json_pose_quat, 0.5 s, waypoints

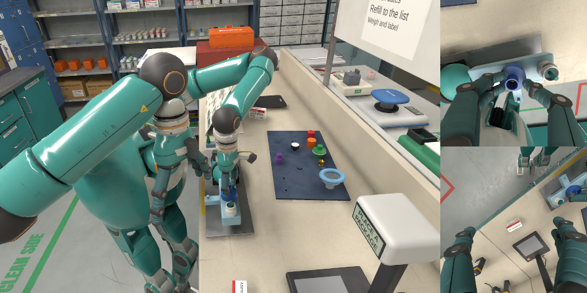R 383 -214 326, 0 0 -100, 0 100 0, 126, tips 0 -75 146, 12 74 147, -12 74 147. L 340 36 128, -2 2 -100, 33 -94 -3, 28, tips 0 23 146, 12 -22 147, -12 -21 147. Base. Camera 671 -517 694, -45 71 -54, 86 51 -5
{"right": {"position": [0.383, -0.214, 0.326], "rotation": [0.001, 0.000, -1.000, 0.001], "gripper": 0.126, "thumb": [0.000, -0.075, 0.146], "index": [0.012, 0.074, 0.147], "middle": [-0.012, 0.074, 0.147]}, "left": {"position": [0.340, 0.036, 0.128], "rotation": [0.014, -0.986, -0.169, 0.006], "gripper": 0.028, "thumb": [0.000, 0.023, 0.146], "index": [0.012, -0.022, 0.147], "middle": [-0.012, -0.021, 0.147]}, "base": [0.000, 0.000, 0.000]}

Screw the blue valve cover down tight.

{"right": {"position": [0.384, -0.214, 0.324], "rotation": [0.000, -0.001, -1.000, -0.001]}, "left": {"position": [0.342, 0.037, 0.128], "rotation": [0.011, -0.775, -0.632, 0.010], "thumb": [0.000, 0.024, 0.146], "middle": [-0.012, -0.022, 0.147]}}
